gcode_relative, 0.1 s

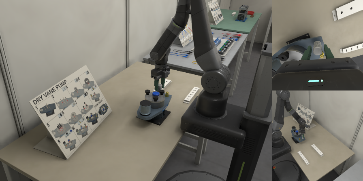R 373 -59 123, 0 0 -100, -28 -96 0, 43. Base. Camera -133 1116 799, 43 -76 -48, -87 -50 1

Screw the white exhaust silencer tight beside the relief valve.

G91 G1 X0.1 Y0.0 Z0.0 A-0.1 B0.5 C12.8 S42.5
